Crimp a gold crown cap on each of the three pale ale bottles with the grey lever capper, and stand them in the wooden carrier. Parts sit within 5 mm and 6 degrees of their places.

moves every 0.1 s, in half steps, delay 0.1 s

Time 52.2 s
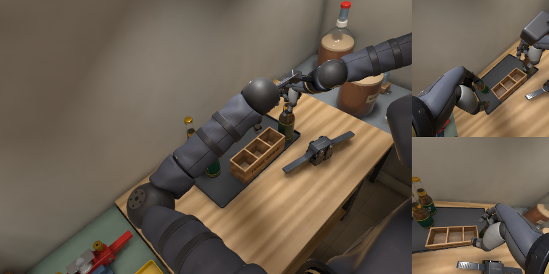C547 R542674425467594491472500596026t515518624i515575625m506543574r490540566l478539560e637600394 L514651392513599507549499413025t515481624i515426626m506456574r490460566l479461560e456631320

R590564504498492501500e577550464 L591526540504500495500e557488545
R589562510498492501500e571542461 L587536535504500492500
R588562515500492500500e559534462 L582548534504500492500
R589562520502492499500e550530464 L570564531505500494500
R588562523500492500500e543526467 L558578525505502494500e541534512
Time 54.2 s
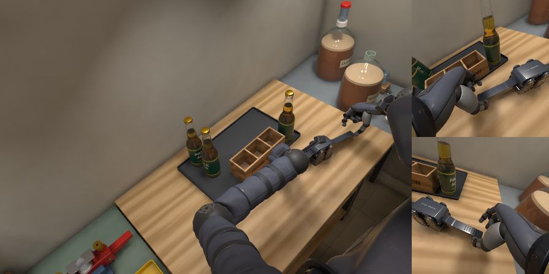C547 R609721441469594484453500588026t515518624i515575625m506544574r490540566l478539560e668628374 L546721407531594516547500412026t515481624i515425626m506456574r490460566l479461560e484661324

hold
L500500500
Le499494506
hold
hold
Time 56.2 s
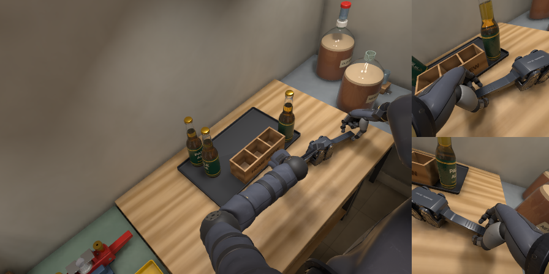C547 R609729441471594484452500588020t515523624i515572625m506544574r490540566l478539560e666633375 L546729407530594516547500412018t515476625i516431626m506457574r490460566l479461560e487666321

Rt500503500i500497500 Li500506500
Rt500504500i500497500 Lt500495500i500506500
Ri500497500 Lt499497500i500506500
Rt500504500i500497500 Lt500492498i501508498r500500499l500500499
Rt500504500i500497500 Lt502480493i503520492m500500497r500500497l501500497
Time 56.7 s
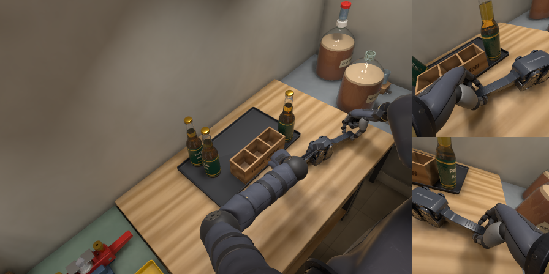C547 R609729441471594484452500588013t515528624i516567625m506544574r490540566l478539560e666633375 L546729407530594516547500412010t515472625i515437626m506457574r490460566l478461560e487666321

Rt500504500i500497500 Lt503468486i505530485
Rt500499500i500497500 Lt504466485i506531484m500500497r500500497l501499497
Rt500501500i499500500 Lt504465485i506532484m500500497r500500497l501500497
Rt501513496i501489497m500500498r500500498l501500498 Lt503466485m500500497r500500497l501500498
Rt502526490i503477491m500500497r500500497 Lm500500497r500500497l500500498
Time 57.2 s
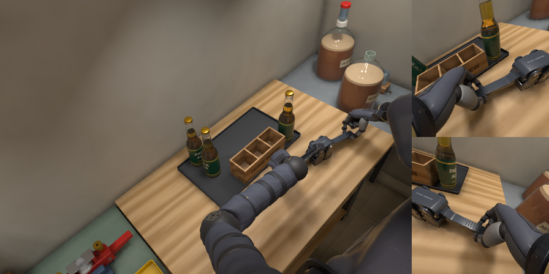C547 R609729441471594484452500588010t515529625i515565625m506544574r490540566l478539560e666633375 L546729407530594516548500412007t516470624i516438625m506456570r490460562l479461556e487666321

Rt503533485i505470486m500500497l501500497 Lm500500497r500500497l500500498
R500490500t504531486m500500497r500500497 L499490498
R503474500i506470486m500500497r500500497l501500497 L498476497m500500497r500499497l500499498
R502462499t503530487i504469486m500500497 L497462500
R502458499m500500497r500500497l500500498 L499456498m500500497
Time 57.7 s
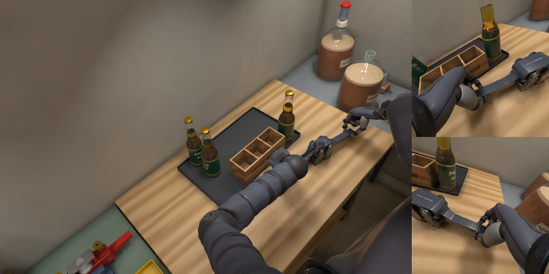C547 R609726441471594484452500588006t516532624i516564625m507544569r491540562l479539556e667632375 L546726406530594516548500412007t515470624i515438625m506456566r490459558l479460552e486666321

R499454498m500500497l500500498 L502454499
R497452500m500500497r499500497l500500498 L503454500m500499498r499499499l500499499
R496446498 L504446502e488476514
R494436495m500500497r500501498l500501498 L504436502e489472518
R491420494 L507422503r500498499e489468518
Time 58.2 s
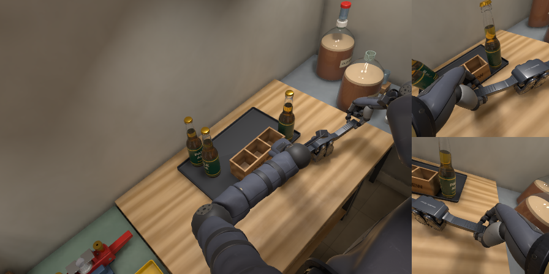C547 R609713441471594484452500588006t515532624i516564625m507544565r490540558l479539553e670624373 L546713407529594516548500412008t515469624i515438625m506455563r490458556l478459551e483661323

R491406494498498501500 L508406501e492464520
R490396497m500501499r499501499l500501499 L510394500e494458522
R492394496 L508392501500498500500e496454525
R492392496 L510392503e494438529
R492394496498498501500r500502499l500501500 L510392503500500497500e489410535
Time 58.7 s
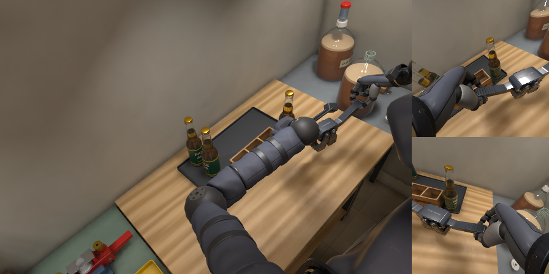C547 R607687440471594484452500588007t515532624i516564625m507545562r490541557l478541551e677617366 L548687407529594516549500413008t515469624i515438625m506455563r490457556l478459551e481651329

R489394495 L510392503e486386535
R488394494 L510394503e491376529
R488394494 L510392503500500500500e500384520
R488394494 L510394503500498500500e504392512
R483396497498498501500 L506396508e511392505
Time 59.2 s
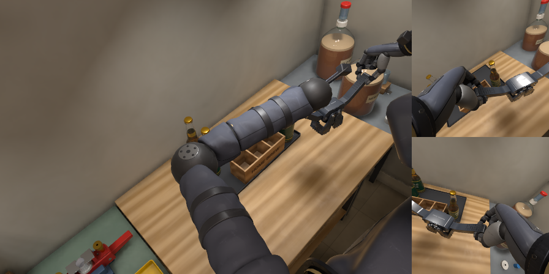C547 R605659439471594483451500587007t515532624i516564625m507545562r490543556l478542551e679614362 L551658408529594517549500413008t515469624i515438625m506455563r490457556l478459551e479622337

R476398505500496500500 L502396516e512400499
R465408520 L488406528e510412493
R448422538500498503500 L469422542502498499500e506436491
R436446554500496503500 L450446556e501472494
R427470566 L437470566500498497500e500494500
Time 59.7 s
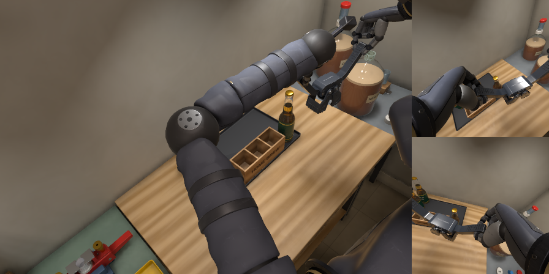C547 R595634444471594483450500586007t515532624i516564625m507545562r490543556l478542551e672613371 L547634416528594517550500414008t515470624i515438625m506455563r490457556l478459551e482598337

R426488571500498500500 L430486571500498497500
R429496572500498500500 L432494569502498499500
R439498562500498500500 L442498557502498499500
R452500547 L456498542503498500500
R471500528 L472498526503498500500
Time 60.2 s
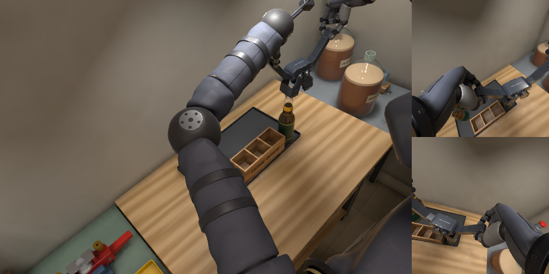C547 R577632462472594481447501585007t515532624i516564625m507545562r490543556l478542551e651611389 L530632434529594517552499415008t515470624i515438625m506455563r490457556l478459551e483599337

R488500514501498502500 L488498511
L498498501
R502498499501500502500 Lt505466485
hold
hold
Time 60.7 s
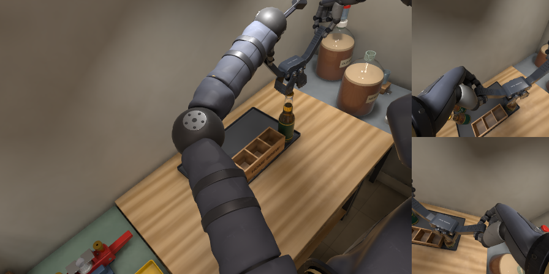C547 R574632465471594482447500585007t515532624i516564625m507545562r490543556l478542551e646610392 L527632436529594518552500415008t515470624i515438625m506455563r490457556l478459551e484600338

hold
hold
L499496498
R500496497 L499496496
hold
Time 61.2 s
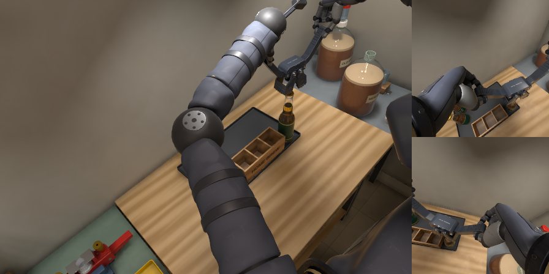C547 R574632465471594482447500585007t515532624i516564625m507545562r490543556l478542551e646610392 L527632436529594518553500415008t515470624i515438625m506455563r490457556l478459551e484600338

hold
hold
R501520494 L499520498
R503542493498502501500 L499542498500500497500
R502552496e516514491 L500552497e488524501
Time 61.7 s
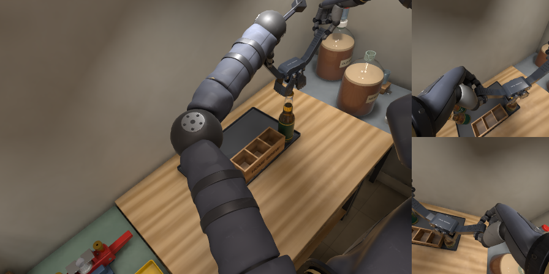C547 R574635464471594482447500585007t515532624i516564625m507545562r490543556l478542551e647611392 L527635436529594518553500415008t515470624i515438625m506455563r490457556l478459551e483601338

R500550500e510510493 L499548498e490520500
R502540499 L498540497e494516502
R504530499 L495532494
R510526503 L490526493
R516530508 L483530490
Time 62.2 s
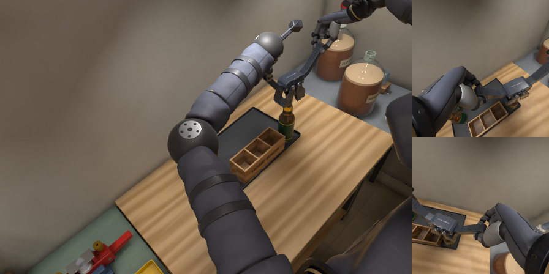C547 R575647465471594482448501585007t515532624i516564625m507545562r490543556l478542551e649615390 L527647435529594518552500415008t515470624i515438625m506455563r490457556l478459551e481606338

R522542514 L477542485
R526550516 L473552483
R521554512 L477554485
R514548509 L484548492
R509532506 L492530496
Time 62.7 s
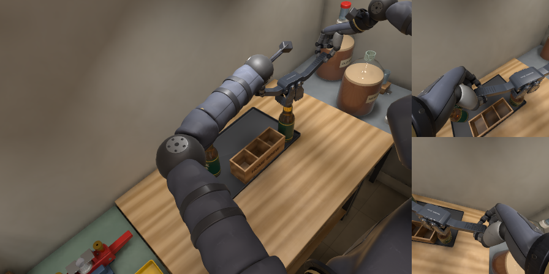C547 R580659468471594482448500585007t516532624i516564625m507545562r490543556l478542551e650619390 L521659432530594518553500415008t515470624i516438625m506455563r490457556l478459551e474613335

R501514502 L496512498
R499504498
L499500498
hold
hold
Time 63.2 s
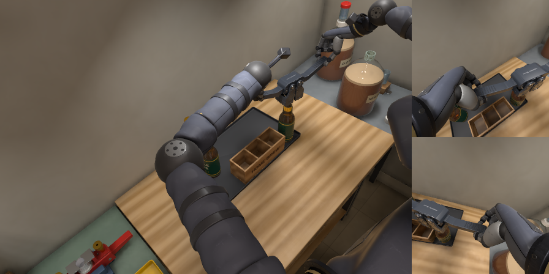C547 R581662469470594482448500585007t516532624i516564625m507545562r490543556l478542551e650621390 L520661432530594519552500415008t515470624i516438625m506455563r490457556l478459551e473615334

R493512497511500505500t502523491i503476490 L505512504507500507500t504474490i504525490
R486522495520500510500t501508498i501492498 L509522509517500513500t501491498i501509498
R486536495515500507500t501499500i501501500 L510536507514500509500t500501500i499499500e508512504
R486550498t501498500i501502500 L511548509t500503500i499499499
R489564505t501497500i501503500e491516504 L504564509t501504500i500498499
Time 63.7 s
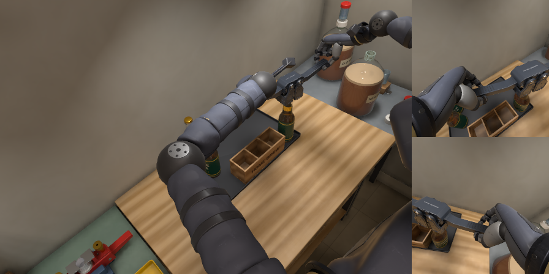C547 R579666468466594491448490585009t515530624i516565625m507545562r490543556l478542551e654623387 L521666433524593527553511416010t515471625i516436626m506455563r490457556l478459551e473617334

R494570509t501497500i501504500e491516501 L496570508t500504500i499496500
R501582504496500498500t501494500i500505500m500500505r500498503l501498502 L498582504t500506499i499492500m500501507r500502504l500500503
R503588508t501494500i499503500m500499509l500499503 L500584510t500505500m500501509l500501503
R505584511t500495500m499498512r500498506l501498506 L501578512t500503500m500502515r500502507l501502506
R505582506t500499500m499499517r500500505l500499504 L502578506t500500501i500499500m499501514r500500504
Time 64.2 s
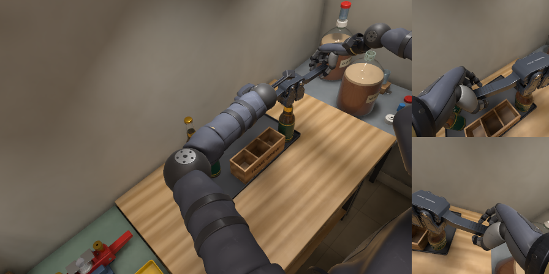C547 R578674469465594494448486584021t516522624i516571625m507545561r490541558l478541553e652626388 L521674433523593528552513416022t515479624i515429625m507455561r490459559l478459554e475622335

R504580502m499499515r500499505 L501576504t500499500m499500518r500500504l500500503
R501562502t500502500i500501500m500501511l500500502 L502558506t500498500m499499515l500500502
R503576498m500502513r500500502 L504572502m499498516r500500502l500500502
R502588503m500502513r500500502 L503582508m499499516e509534499
R502590506m499502513l501500501 L501584512m500499516r500501501e506530498
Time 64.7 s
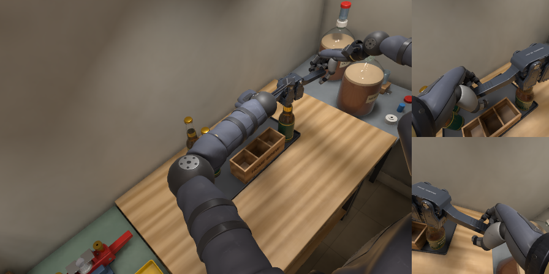C547 R578678469464593496449484584021t515522624i515572625m506545570r490540565l478539558e651629388 L521679433522593529552514416021t515478625i515428625m506455569r490459565l478461559e476626335

R502584506485498496500m499501514l501500501 L501578512m500499516r500501501
R505550506481498494500 L501544512489500491500m500499517
R507512507478498494500m500501514 L499506508485500489500
R509488506477498492500m500500514 L495484506483498487500m499499514
R512474503480500492500m500501512 L494474499485498486500m499498511e488474497
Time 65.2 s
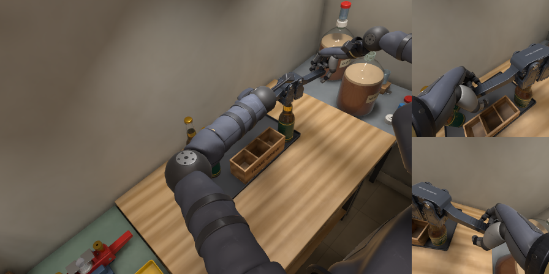C547 R579677469468594490448492585021t515522624i516572625m506544578r490540566l479539559e651627388 L521677432524594523552508415020t515478625i515428625m506457579r490460566l478461559e476624335

R509476499486500498500m500500506 L496478495490500490500m499497506
Rm500499496 Lm500498498
Rm500501493 Lm501501490
Rm500499491 Lm501502489
Rm500499494
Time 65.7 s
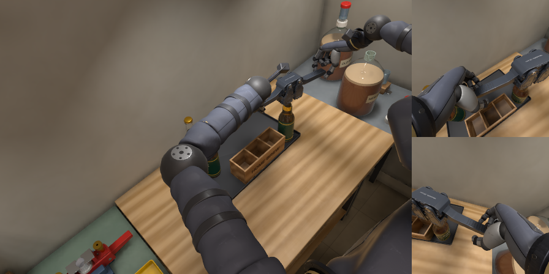C547 R581673468471594482447500585021t515522624i516572625m506545580r490540566l479539559e650625389 L520673432529594518553500415021t515478625i515429625m506455580r490460566l478461559e474620335

Rm500499495 L500502500m500500497
R498502501 Lm500500498
R498502501
hold
hold
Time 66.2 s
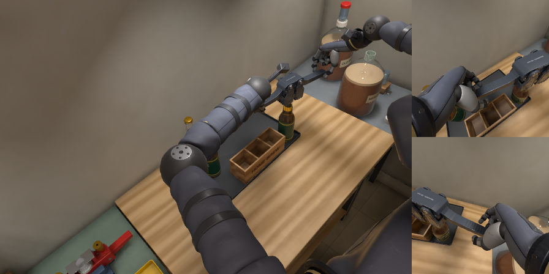C547 R581674469471594482447500585020t515522624i516572625m506544574r490540566l479539559e649625390 L520674432529594518553500415021t515478625i515429625m506456574r490460566l478461559e474620335

R500502500
R500502500
hold
Rt499504500i499497500 Lt500495500i500503500
Lt500494500i500504500
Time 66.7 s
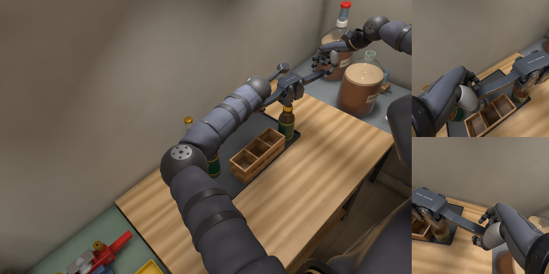C547 R581674469471594482447500585020t515522624i516572625m506544574r490540566l479539559e649625390 L520674432529594518553500415020t515478625i515429625m506456574r490460566l478461559e474620335

Rt500504500i500496500 Lt500494500i500504500
Rt500504500i500496500 Lt500495500i500504500
Rt500504500i500496500 Lt500495500i500504500
Rt500499500i500496500 Lt500495500i500504500
Ri500496500 Lt500499500i500501500
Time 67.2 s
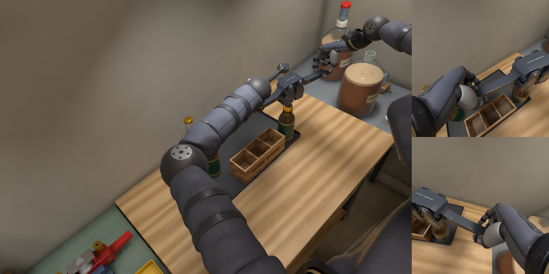C547 R581674469471594482447500585012t515528624i515566625m506544574r490540566l479539559e649625390 L520674432529594518553500415010t515470625i515434626m506456574r490460566l478461559e474620335

Ri500496500 Lt501487496i502512496m500500499r500500499l501500499
Ri500496500 Lt503475490i504524491m500500497r500500497l501500497
Ri500495500 Lt504467485i505531486
Ri500497500 Lm500500497r500500497
Rt501513497i502489496m500500499r500500499 Li504531486m500500497r500500497l500500498
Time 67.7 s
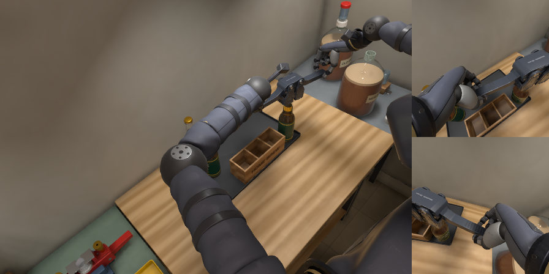C547 R581674469471594482448500585012t515525624i515561626m506544574r490540566l479539559e649625390 L520674432529594518553500415006t516467624i517436625m506456571r490460563l479461557e474620335

Rt502526492i504478490m500500497r500500497l500500497 Lm500500497l501500498
Rt504534487i506470485 Lm500500497r500500497l501499498
R500496500m500500497r500500497 L499496498m500500497l500499498
R503476500t504533487i506470485m500500497r500500497l501501498 L499476498m500500497r500499497l500500498
R503454500m500500497l501501498 L498454497m500500497l500500498
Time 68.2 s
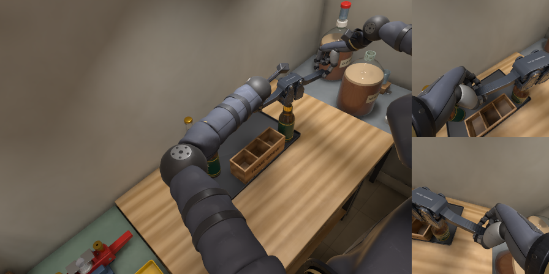C547 R581674469471594482447500585008t515528624i516560625m506544571r490540563l479540556e649625390 L520673432529594518553500415006t516467624i517436625m507456567r490460559l479460554e474620335

R500440500m500500497r500500497l501501498e504472499 L499442498
R496430495m500500497r500500497l500500498 L504434499m500499498r499499499l500499499
R486424488 L512426503
R477426485500500500500m500500497r500501497l500500498 L523424511e524458510
R470430482 L529428516m500500499r500499499l500499499
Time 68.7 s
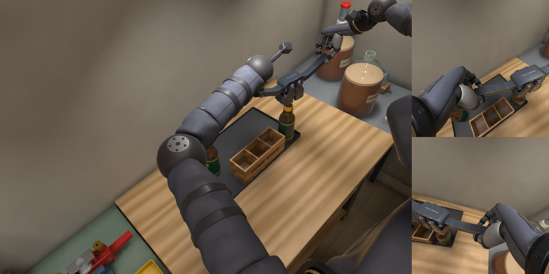C547 R580657468471594482448500585008t515529624i516560625m506544567r490540559l479540553e650619390 L521656433529594518553500415007t515467624i516436625m507455563r490459557l478459552e474613335

R470434482m500500497 L532434516
R478432486r499501499l500501499e491472504 L522432514
R485432489e491470504 L508432504
R480430490 L488430497
R465438489m500501499r500502499 L467440489
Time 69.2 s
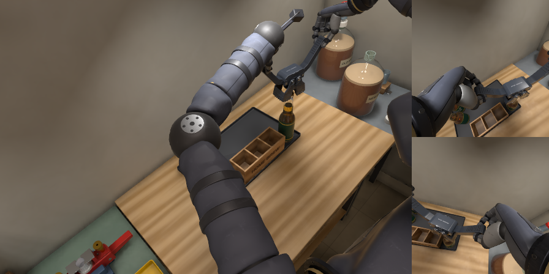C547 R574639465471594482448500585008t515529624i516560625m506544563r490542556l478542551e648613391 L526638436529594517553500415006t515467624i516435625m507455563r490458556l478458551e482603338

R433460482 L434460484
R406486477 L405488478
R392498474500500500500 L391498476
R391498473e445488520 L390500474500502497500e427508457
R394498473e441486518 L394500473e433506455
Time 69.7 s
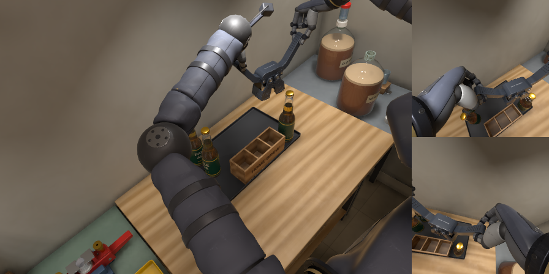C547 R552632460471594482448500585009t515528624i516560625m506545563r490543556l478542551e638609395 L505632431529594518553500415006t515467624i516435625m507455563r490458556l478458551e469601331

R397496474e436490517 L397498474e441508456
R398498472e432492515 L397496474e447510457
R396498472501502502500e429490512 L395498475e451508456
R394498473e427490508 L394498476
R394498473e416490507 L395498475
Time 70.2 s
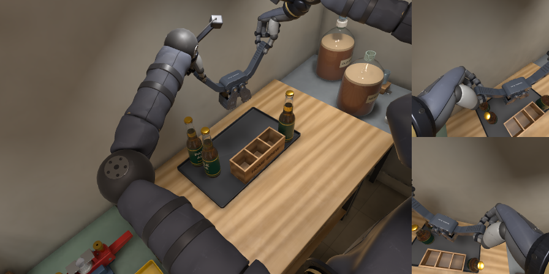C547 R523632453471594483449500586009t515529624i516560625m506545563r490543556l478542551e620606399 L476632424529594517552500415006t515467624i516435625m507455563r490458556l478458551e453603319

R397498474e412490502 L397498474t506469486i505532485r500499500
R398498472e413492496 L397500474500502500500
R400498474e411492490 L397498474
R404498476 L401496476
R423498479500502500500 L421498480
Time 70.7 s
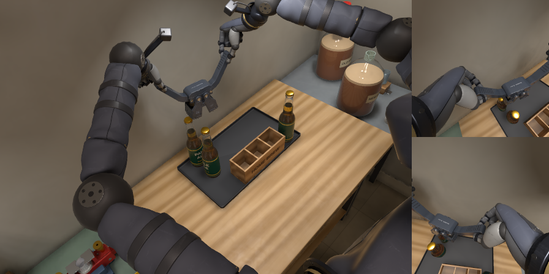C547 R495632445471594483449500586009t515529624i516560625m506545562r490543556l478542551e596603399 L448632417530594517551499414006t515467624i515436625m507455563r490457556l478458551e445605309

R447496484 L445498486
R473496493 L473498493
R493496497 L490496497
L502496499
hold
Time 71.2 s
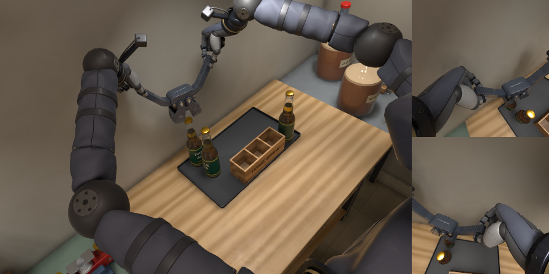C547 R484632442471594483449500586009t515529624i516560625m506545562r490543556l478542551e583603395 L437632414530594517551500414006t515467624i515436625m507455563r490457556l478458551e443607307

hold
R499498498
hold
R502500499 L502500499
R506518498500498503500 L506520498502500499500
